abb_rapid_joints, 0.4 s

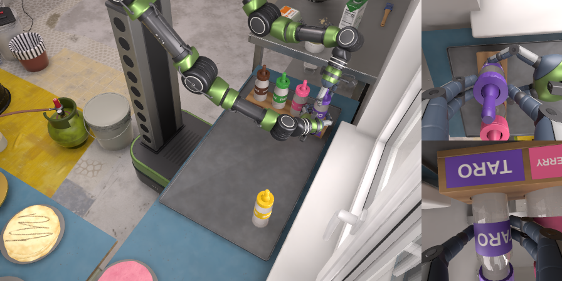R joints -12 34 41 85 -39 161, 686 108 100, -7 94 -34, -100 -7 0, 47, tips 0 -32 145, 12 33 147, -12 33 146. L joints -4 40 68 41 -103 102, 685 113 173, 0 1 -100, -6 -100 -1, 44, tips 0 30 145, 12 -30 146, -12 -31 147. Torso joints 634. Base. Camera 892 -894 1137, -36 49 -79, 81 59 -1
T_ROB_R: MoveAbsJ [-11.7,33.5,41.2,85.1,-39.1,160.8], vmax, fine, tool0;
T_ROB_R: g_MoveTo 47.3;
T_ROB_R: Set_thumb [0.0,-31.5,144.6];
T_ROB_R: Set_index [11.5,32.9,146.5];
T_ROB_R: Set_middle [-11.5,32.8,146.4];
T_ROB_L: MoveAbsJ [-3.8,39.5,68.3,40.7,-103.1,101.7], vmax, fine, tool0;
T_ROB_L: g_MoveTo 43.7;
T_ROB_L: Set_thumb [0.0,30.5,144.8];
T_ROB_L: Set_index [11.5,-30.1,146.4];
T_ROB_L: Set_middle [-11.5,-30.6,146.6];
Set_torso [633.7];
Set_base [0.0,0.0,0.0];

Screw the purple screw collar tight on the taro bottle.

T_ROB_R: MoveAbsJ [-11.7,33.5,41.3,85.0,-39.3,160.8], vmax, fine, tool0;
T_ROB_R: g_MoveTo 32.4;
T_ROB_R: Set_thumb [0.0,-10.1,138.2];
T_ROB_R: Set_index [11.5,13.7,141.7];
T_ROB_R: Set_middle [-11.5,13.0,141.4];
T_ROB_L: MoveAbsJ [-3.6,38.1,70.6,40.4,-100.0,106.8], vmax, fine, tool0;
T_ROB_L: g_MoveTo 50.2;
T_ROB_L: Set_thumb [0.0,34.6,144.8];
T_ROB_L: Set_index [11.5,-33.8,146.3];
T_ROB_L: Set_middle [-11.5,-35.3,146.6];
Set_base [0.0,0.2,0.0];
